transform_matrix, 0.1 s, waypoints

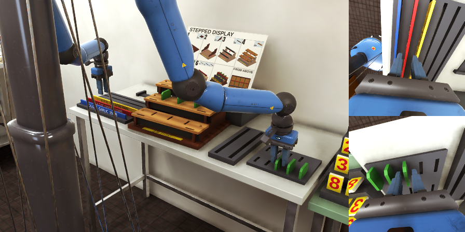R 397 -543 41, 17 -2 -99, 17 99 1, 28. L 542 351 102, 0 0 -100, 98 -18 0, 27. Base. Camera -677 -716 636, 81 44 -39, 48 -88 0
right matrix: -0.971 0.168 0.171 0.397 0.167 0.986 -0.021 -0.543 -0.172 0.008 -0.985 0.041; gripper: 0.028
left matrix: 0.179 0.984 0.005 0.542 0.984 -0.179 0.001 0.351 0.001 0.004 -1.000 0.102; gripper: 0.027
base: 0.000 0.000 0.000

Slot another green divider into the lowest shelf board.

right matrix: -0.971 0.168 0.171 0.397 0.167 0.986 -0.022 -0.543 -0.173 0.007 -0.985 0.041; gripper: 0.000
left matrix: 0.172 0.985 0.002 0.543 0.985 -0.172 -0.002 0.350 -0.002 0.002 -1.000 0.102
